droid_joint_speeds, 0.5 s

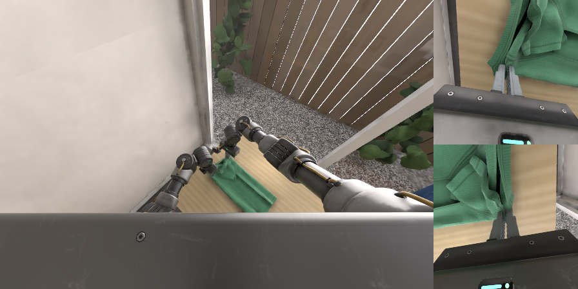R joints 45 -1 -47 39 -69 -53 -35, 524 -69 55, -5 3 -100, 69 72 -1, 6. L joints 9 -7 -18 81 -43 -85 18, 427 34 54, 5 -14 -99, -69 -72 6, 6. Torso joints 938. Base. Head 0 58. Camera 119 0 839, 53 0 -85, 0 -100 0

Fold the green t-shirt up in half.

[0.00, 0.26, -0.15, 0.67, -0.47, 0.19, 0.72, 0.96, -0.14, 0.06, -0.24, 0.44, 0.04, -0.09, 0.16, 0.95, 0.000, 0.000, 0.000, 0.000, 0.00, 0.00]
